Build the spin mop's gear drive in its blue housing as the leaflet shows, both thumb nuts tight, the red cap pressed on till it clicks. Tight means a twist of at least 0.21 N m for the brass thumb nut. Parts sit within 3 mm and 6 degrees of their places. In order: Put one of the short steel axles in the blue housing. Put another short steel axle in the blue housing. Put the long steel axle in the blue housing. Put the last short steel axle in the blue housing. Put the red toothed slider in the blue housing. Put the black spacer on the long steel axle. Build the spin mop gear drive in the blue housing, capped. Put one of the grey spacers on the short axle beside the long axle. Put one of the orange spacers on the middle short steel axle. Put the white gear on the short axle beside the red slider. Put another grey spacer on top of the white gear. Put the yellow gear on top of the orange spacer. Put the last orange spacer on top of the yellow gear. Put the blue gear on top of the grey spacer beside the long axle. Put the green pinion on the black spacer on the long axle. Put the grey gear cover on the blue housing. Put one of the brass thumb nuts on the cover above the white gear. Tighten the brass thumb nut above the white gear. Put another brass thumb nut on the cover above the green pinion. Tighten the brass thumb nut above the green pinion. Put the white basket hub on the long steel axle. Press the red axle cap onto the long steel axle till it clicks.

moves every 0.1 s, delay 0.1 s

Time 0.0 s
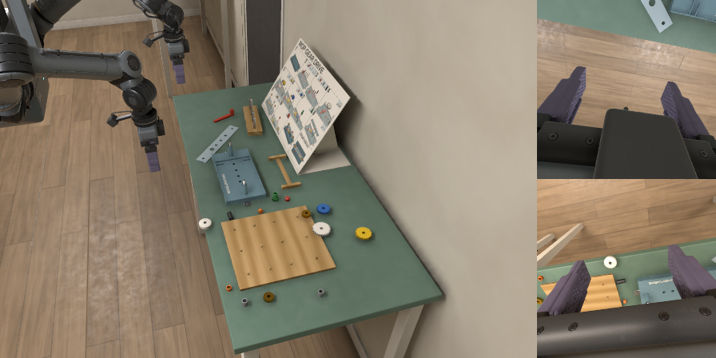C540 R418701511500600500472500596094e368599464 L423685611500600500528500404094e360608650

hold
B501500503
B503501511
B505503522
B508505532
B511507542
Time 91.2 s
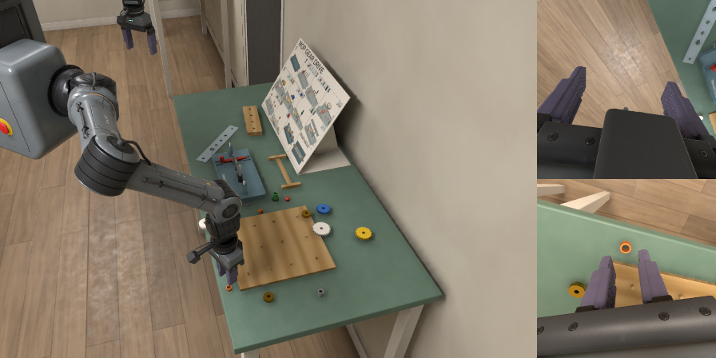C540 R475751441500600500434500575030e429630416 L389671632500600500590500457094e317593611

R501525500
R500517500
R500508500
hold
R500500500
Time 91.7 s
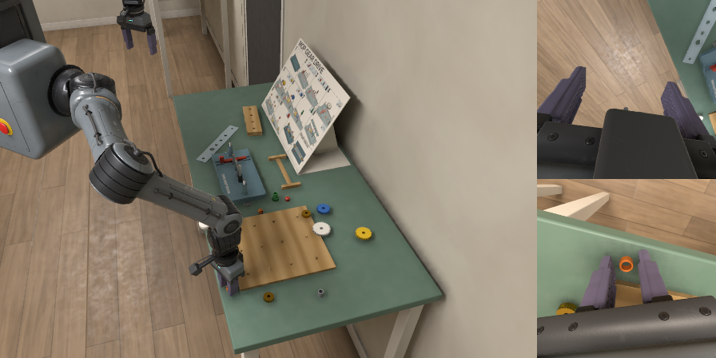C540 R475761441500600500434500575030e432635417 L389671632500600500590500457094e317593611

R500500500500500500470
hold
R500500500
hold
hold
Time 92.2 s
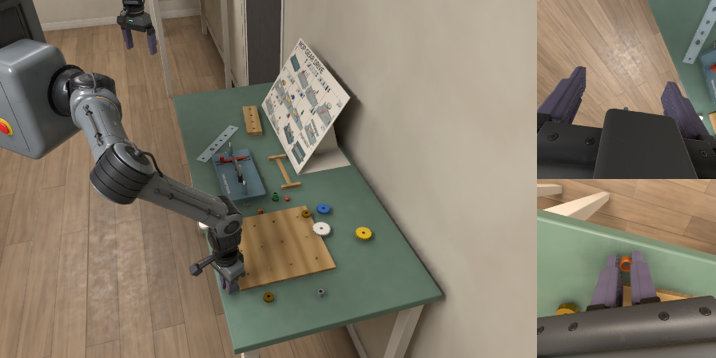C540 R475761441500600500434500575015e432635417 L389671632500600500590500457094e317593611

hold
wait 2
R500489501
R500477504
R500468514500496500500e492484498
R500465527500493500500e496485500
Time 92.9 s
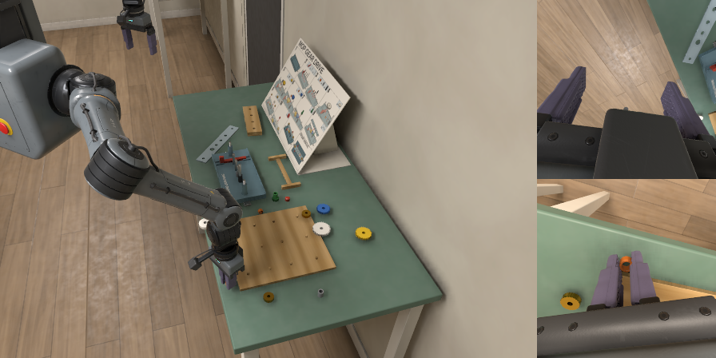C540 R475752444500600500432500573014e430630416 L389671632500600500590500457094e317594611

R499474540500490500500e508490505
R499485550500487500500e520498510
R500491555500486500500e528504514
R500493554500486500500e531507517
R500494554500486500500e534509521
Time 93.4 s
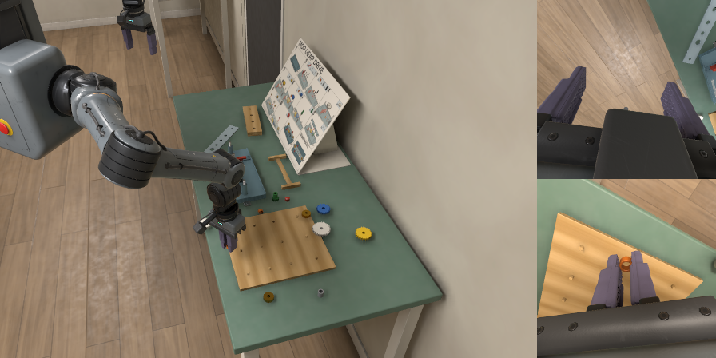C540 R474742470501600500417501555014e440628422 L389671633500600500590500457094e317594611

R499494554500486500500e534511523
R499494555500486501500e535512526
R500494555500486500500
R500494554500486500500
R499494553500486500500
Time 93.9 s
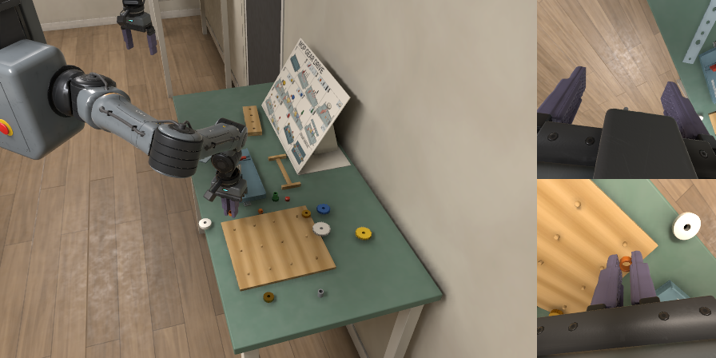C540 R474739500500600500405501531014e460634438 L389671633500600500590500457094e317594611

R499494554500486500500
R500494554500487500500
R500494554500487500500
R500493554500486500500
R499493554500486500500
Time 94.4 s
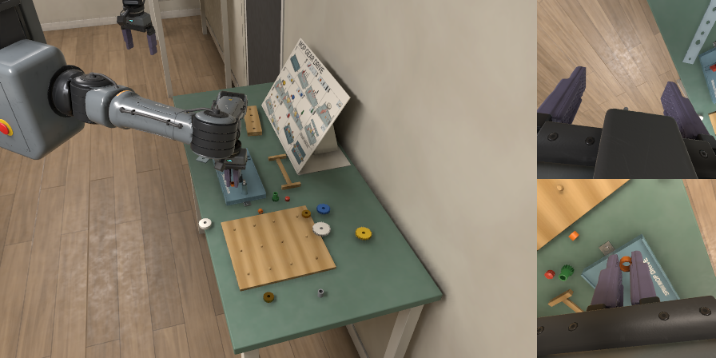C540 R474735530500600500400500505014e475641463 L389671632500600500590500457094e317594611

R499494554501486500500
R500494554501486500500e512504551
R500495553500487500500e509500553
R500501549500488499500e505502550
R500510541500489499500e501508542
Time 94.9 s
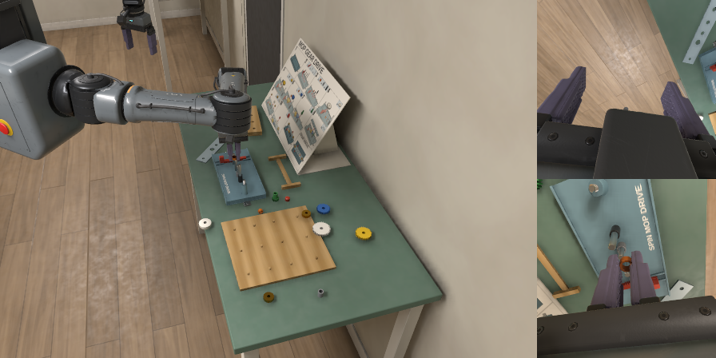C540 R473733560500600500402500479014e480643491 L389671633500600500590500457094e317594611

R499519526500493500500e499510528
R500523512501497500500
R500518503
R500508500
R500503500500500500500
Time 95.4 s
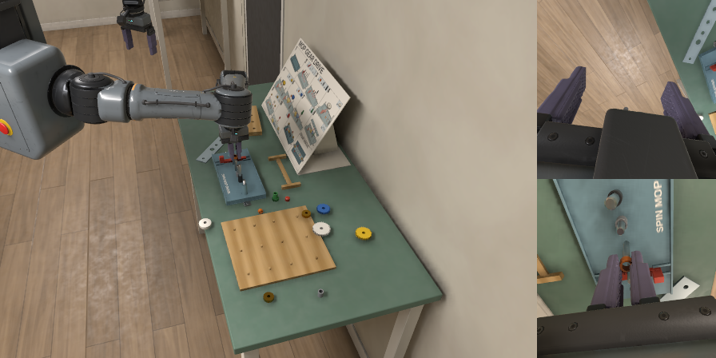C540 R473742567501600500404501472014e480647499 L389671632500600500590500456094e317594611

hold
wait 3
R500501501
R500502501
R500503500
R500503500
